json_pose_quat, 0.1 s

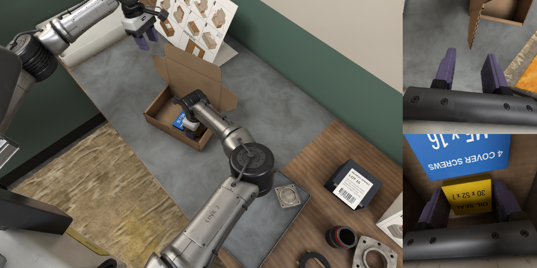R 569 -51 18, 0 0 -100, 100 -5 0, 68. L 678 186 255, -7 -27 -96, -100 6 5, 40. Base. Camera 193 -299 878, 38 23 -90, 48 -88 -2
{"right": {"position": [0.569, -0.051, 0.018], "rotation": [0.000, 0.724, 0.690, 0.001], "gripper": 0.068}, "left": {"position": [0.678, 0.186, 0.255], "rotation": [0.118, 0.683, -0.717, 0.075], "gripper": 0.040}, "base": [0.000, 0.000, 0.000]}

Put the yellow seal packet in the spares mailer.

{"right": {"position": [0.570, -0.051, 0.018], "rotation": [0.001, 0.724, 0.690, 0.001], "gripper": 0.073}, "left": {"position": [0.678, 0.187, 0.255], "rotation": [0.119, 0.682, -0.717, 0.076]}}
